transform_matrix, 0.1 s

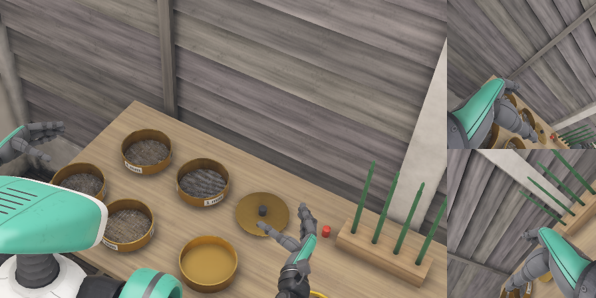R 444 -367 260, 66 75 4, 74 -66 -12, 96, tips 15 -12 123, 21 106 124, 4 106 125, -13 107 122, -28 104 102. L 496 249 244, 22 -97 -6, -97 -22 3, 96, tips 15 12 123, 21 -106 124, 4 -106 125, -13 -107 122, -28 -104 102. Camera -429 -484 1457, 64 19 -74, 31 -95 2
right matrix: 0.062 0.745 0.664 0.444 -0.107 -0.657 0.746 -0.367 0.992 -0.118 0.039 0.260; gripper: 0.096; thumb: 0.015 -0.012 0.123; index: 0.021 0.106 0.124; middle: 0.004 0.106 0.125; ring: -0.013 0.107 0.122; little: -0.028 0.104 0.102
left matrix: 0.039 -0.974 0.223 0.496 -0.049 -0.225 -0.973 0.249 0.998 0.028 -0.056 0.244; gripper: 0.096; thumb: 0.015 0.012 0.123; index: 0.021 -0.106 0.124; middle: 0.004 -0.106 0.125; ring: -0.013 -0.107 0.122; little: -0.028 -0.104 0.102

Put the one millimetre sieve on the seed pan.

right matrix: 0.054 0.693 0.719 0.415 -0.112 -0.711 0.694 -0.400 0.992 -0.118 0.040 0.260
left matrix: 0.036 -0.988 0.149 0.513 -0.052 -0.150 -0.987 0.211 0.998 0.028 -0.057 0.244
